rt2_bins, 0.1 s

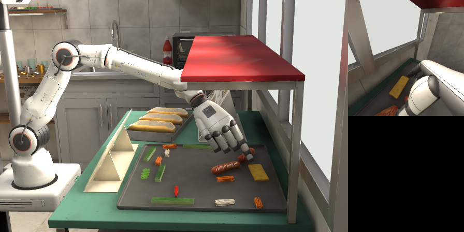R 830 -139 69, 51 9 -86, 26 -96 5, 92, tips 21 -11 176, 22 142 178, 9 62 105, -14 57 93, -30 56 84. Base. Camera 720 -1406 540, -8 96 -27, 100 8 -2

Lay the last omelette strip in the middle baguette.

0 135 120 126 129 131 121 96 128 130 129 128 126 129 128 128 127 128 128 127 128 128 127 128 128 128
